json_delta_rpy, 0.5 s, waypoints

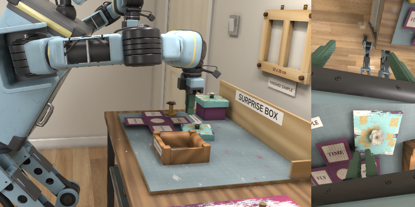R 560 -136 90, 0 -1 -100, 15 -99 1, 10. L 366 230 258, 0 0 -100, 0 -100 0, 110. Base. Camera 329 -1199 412, 10 96 -27, 99 -9 4

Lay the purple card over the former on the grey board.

{"right": {"position": {"x": -23.9, "y": 77.5, "z": 1.4}, "rotation": {"roll": 0.3, "pitch": -0.3, "yaw": -2.6}, "grip": 0.84}, "left": {"position": {"x": 0.0, "y": 0.1, "z": 0.0}}, "base": {"forward": -0.3, "left": 0.1, "turn_left": 0.0}}
